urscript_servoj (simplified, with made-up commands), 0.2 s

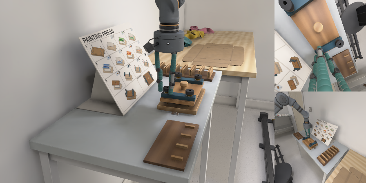R joints 0 17 42 95 -13 50 48, 603 -119 80, 0 0 -100, -98 -21 0, 34. Torso joints 732. Base. Camera 386 721 416, 34 -86 -37, -93 -36 -2
servoj([0.0059, 0.2904, 0.7279, 1.6572, -0.2308, 0.8773, 0.8361])
rq_move(187)
set_torso([0.732])
set_base([0.000, 0.000, 0.0000])

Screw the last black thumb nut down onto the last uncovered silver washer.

servoj([0.0797, 0.1900, 0.7239, 1.6655, -0.2272, 0.8779, 0.3459])
set_base([0.000, 0.000, -0.0001])
